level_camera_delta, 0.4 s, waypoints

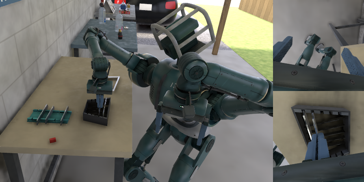R -128 583 903, -1 100 5, -100 -1 -2, 2. L 152 415 512, 0 100 0, -93 0 36, 110. Base. Camera 656, 4 48 87, 100 -7 0

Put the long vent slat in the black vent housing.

R500508499500500500498 L500500500 B500500500
